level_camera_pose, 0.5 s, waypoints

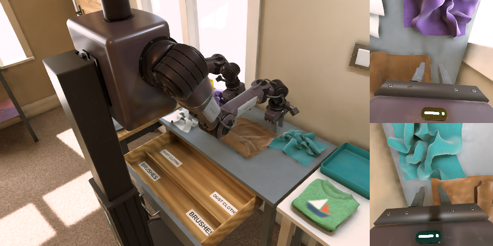R 338 761 947, 14 99 11, -78 17 -61, 34. L 185 761 1140, 14 99 10, 77 -17 61, 34. Base. Camera 1613, -6 59 80, 100 10 0
R584690487514599511422517439034 L546690535514599510577483561034 B500500500

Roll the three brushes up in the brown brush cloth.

R585699487502600501421502439034 L546700534501600501579498561034
